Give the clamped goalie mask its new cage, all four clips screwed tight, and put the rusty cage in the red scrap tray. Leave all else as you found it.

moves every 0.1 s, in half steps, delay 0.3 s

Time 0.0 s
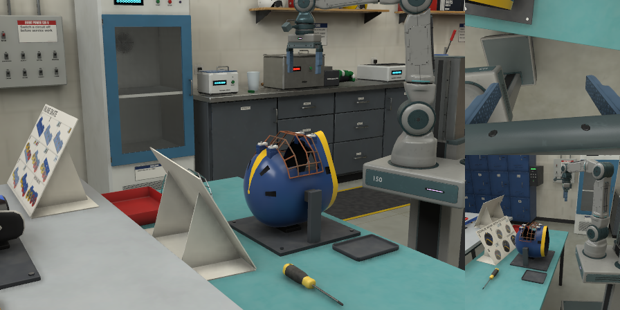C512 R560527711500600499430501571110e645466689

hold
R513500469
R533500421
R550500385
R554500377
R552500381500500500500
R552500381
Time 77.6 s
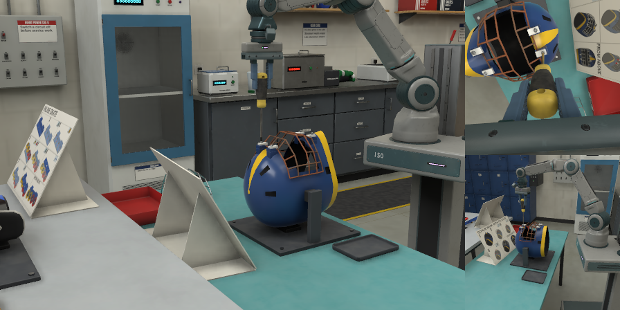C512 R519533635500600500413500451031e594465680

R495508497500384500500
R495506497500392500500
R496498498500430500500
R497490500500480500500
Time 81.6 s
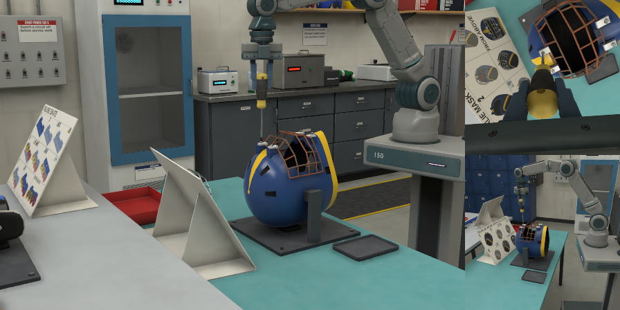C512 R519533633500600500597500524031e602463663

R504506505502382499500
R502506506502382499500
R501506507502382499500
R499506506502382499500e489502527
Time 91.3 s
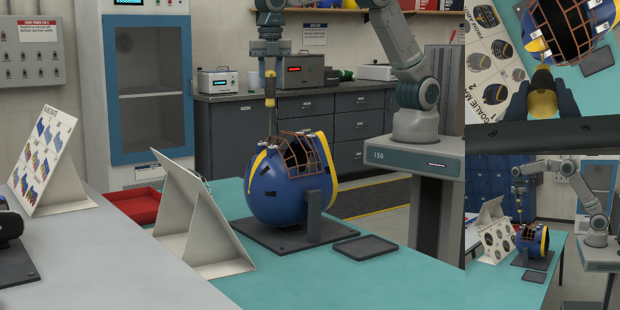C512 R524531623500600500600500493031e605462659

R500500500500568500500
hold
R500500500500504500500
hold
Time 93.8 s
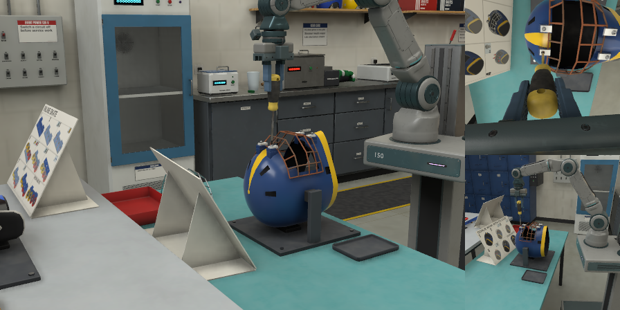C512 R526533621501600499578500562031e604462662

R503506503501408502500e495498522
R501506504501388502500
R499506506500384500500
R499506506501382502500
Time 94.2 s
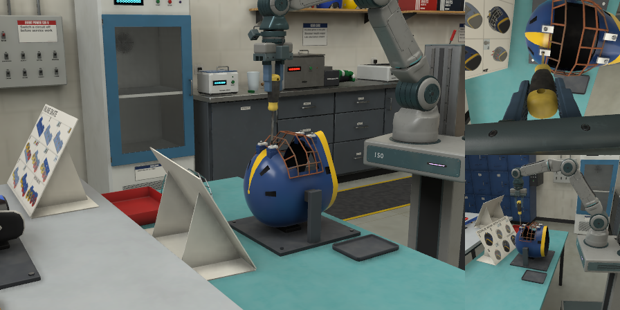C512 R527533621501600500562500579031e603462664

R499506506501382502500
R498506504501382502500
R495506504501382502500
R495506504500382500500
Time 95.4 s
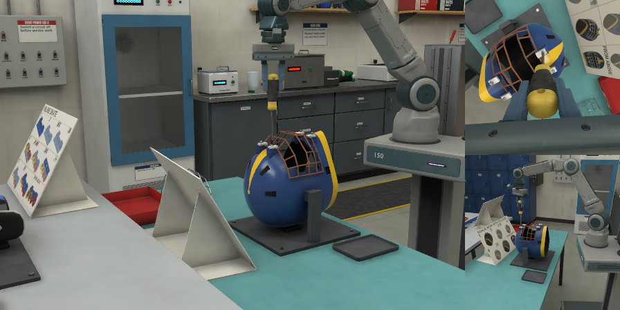C512 R526533624500600500405500467031e596464676

R496508495502382499500e475516523
R496508495502382499500e475518523
R496506495502390499500e478516521
R497498497500430500500
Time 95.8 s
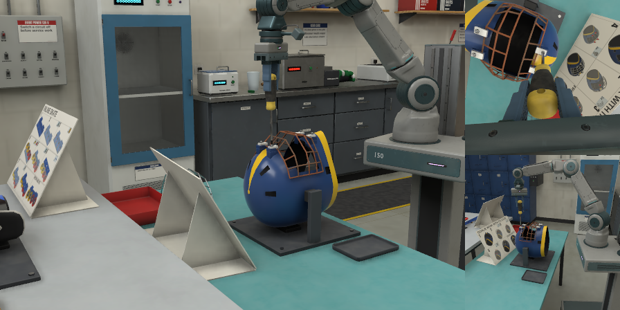C512 R525533623500600500473500404031e592466680

R498490501500482500500
R500490503498542501500
R503494503500590503500
R504498505500612500500
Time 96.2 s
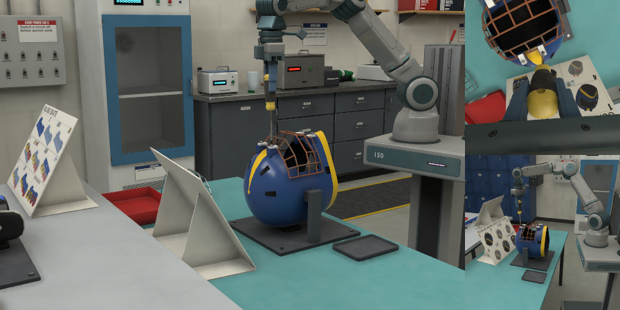C512 R524533622500600500524500403031e589468683

R504498505500614500500
R504498505498616501500
R507498502498616501500
R507498502500616500500
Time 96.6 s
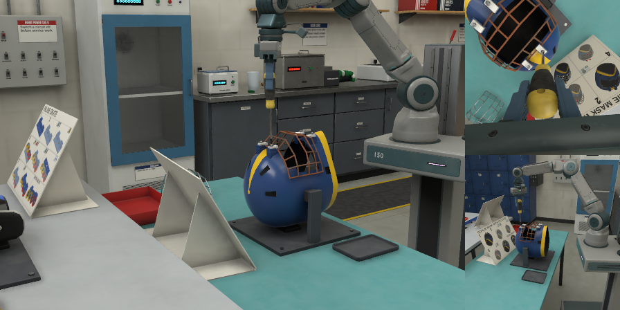C512 R525532624500600500451500413031e593465679

R506500501500616500500
R504500499498616501500
R506498498498616501500
R506498498498616501500e510498487
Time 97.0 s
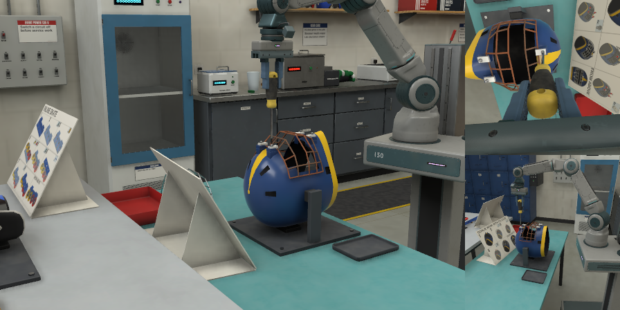C512 R526532624500600501402500480031e597463675

R505500496500616500500
R503500495499616498500
R503498495498616501500
R501500494498616501500
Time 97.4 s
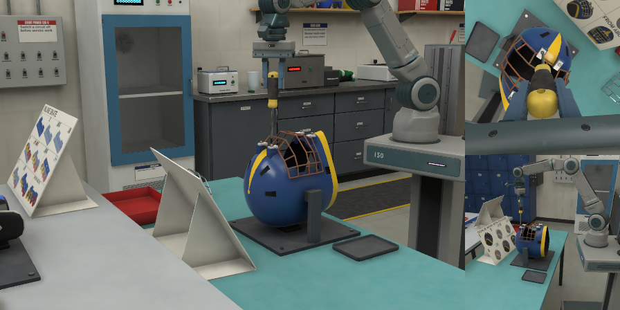C512 R527532623500600500414500552031e600462672

R499500496498616501500
R498500494498616501500
R498500494498616501500
R497500497497616500500
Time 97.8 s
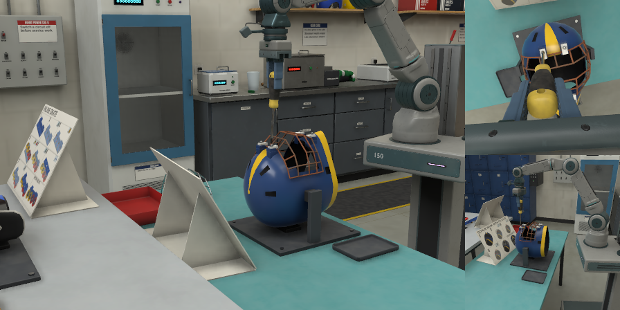C512 R527532622500600500493500600031e603461667

R496500498499616498500
R494500499500616500500
R496500498500608500500
R499498498498570501500
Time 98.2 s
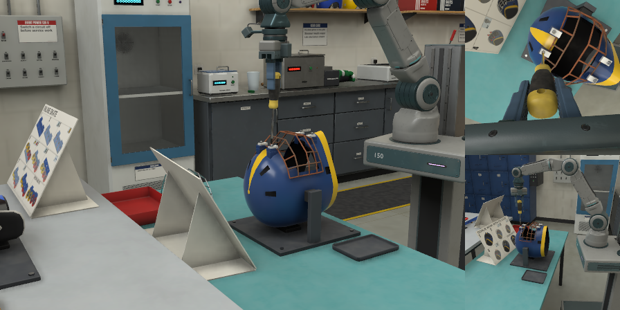C512 R526532621500600500571500570031e604462663

hold
R498498501500504500500
hold
hold
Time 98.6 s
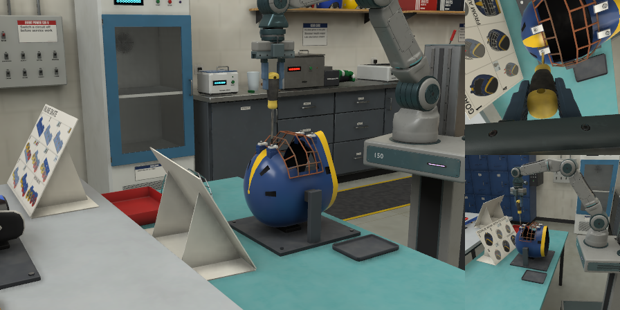C512 R526532621500600500597500526031e605462660

R500502500
R501504502
R500510500
R500512500500494500500
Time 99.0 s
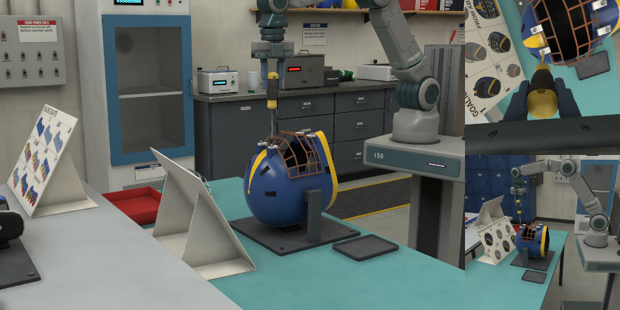C512 R526532621500600500597500525031e605462660

R503510500500454500500
R504508502500410500500
R504508502502388499500e491498523
R503508503502382499500e489498525
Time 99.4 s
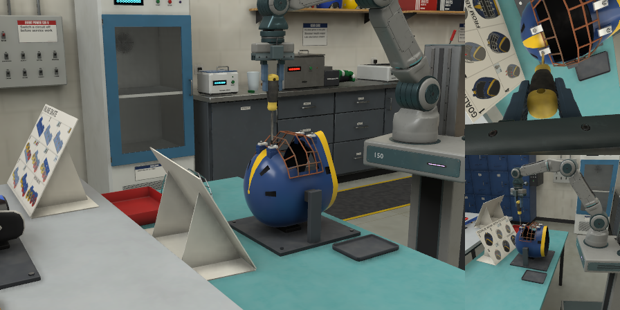C512 R526533621500600500595500531031e605462661

R503508503502382499500e491498523
R501508504502382499500
R501508504502382499500
R499508506500384500500
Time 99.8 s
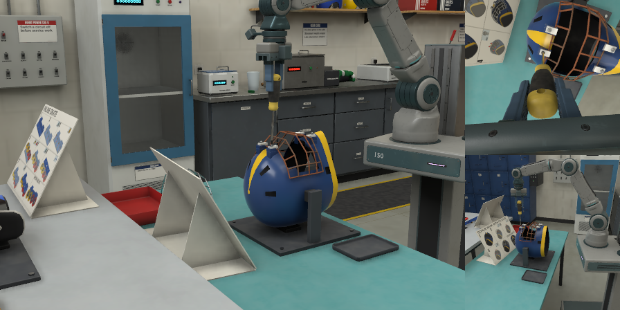C512 R527533622500600500544500590031e603461666

R499508506500384500500
R498508504502382499500
R495508504502382499500
R495508504502382499500
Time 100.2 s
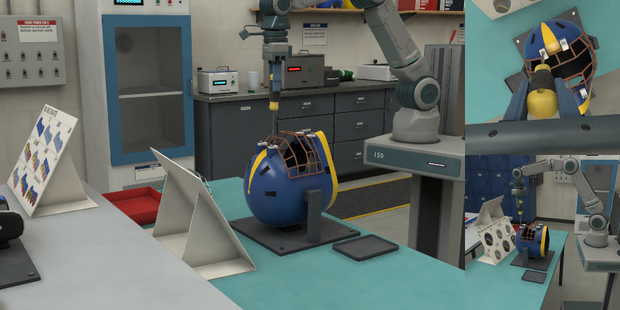C512 R528533623500600500462500592031e602461670

R495508504500382500500e484508524
R494508502500382500500e482510525
R493508501502382499500e479510522
R493508501502384499500e480510519
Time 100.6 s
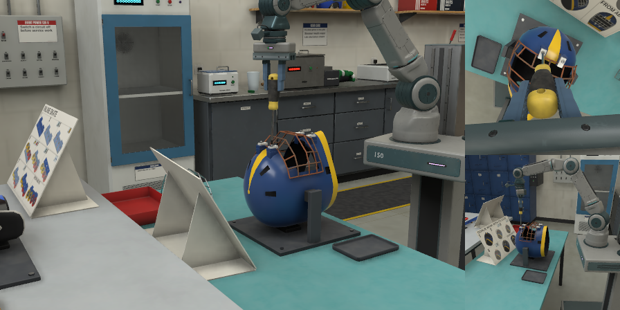C512 R527533624500600500402500521031e599462674

R494508499502384499500e480512519
R494508499502382499500
R493508498502382499500
R495508497502382499500
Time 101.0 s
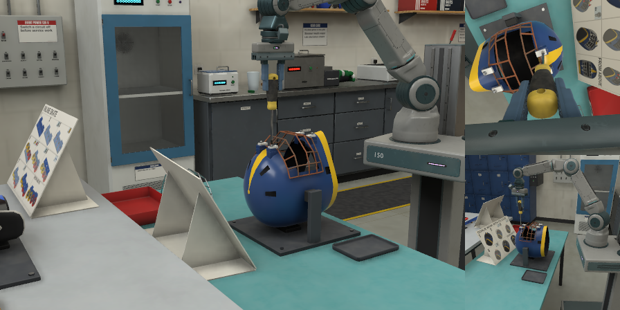C512 R526533624500600500419500441031e595464678

R495508497502382499500
R496506495502390499500
R497498497502430499500
R498490501500482500500
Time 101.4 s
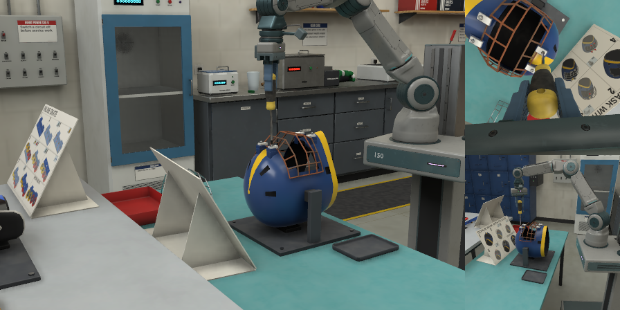C512 R525533623500600500482500402031e591467681

R501488504498542501500
R504494505498590501500
R504498505498612501500
R504500502500616500500e517488486
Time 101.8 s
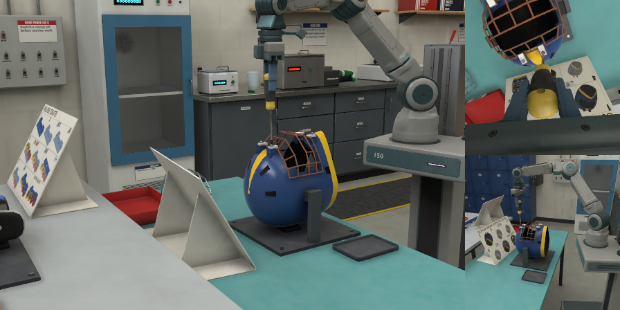C512 R524532623500600500517500401031e591467682

R505498503500616500500
R505500503500614500500
R506498501498616501500
R507498499498616501500
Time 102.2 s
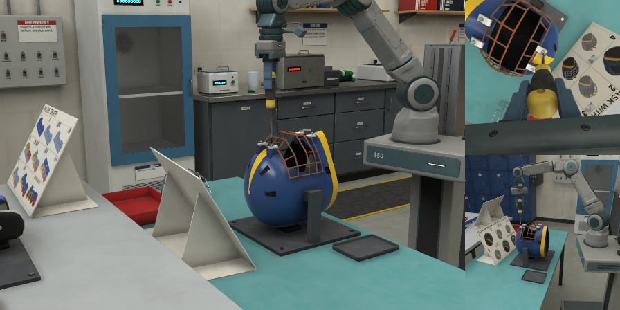C512 R525531624500600500440500420031e594464679

R506500498498616501500
R506500498500616500500
R505500496499616498500
R503498497498616501500
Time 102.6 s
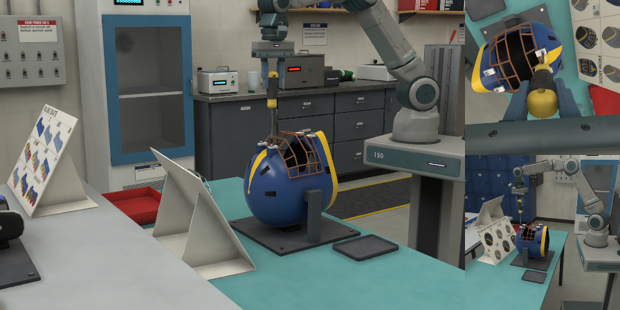C512 R526531624500600500400500492031e599462674

R502498496498616501500
R503500495498616501500
R501500494500616500500e504500486
R499500496499616498500
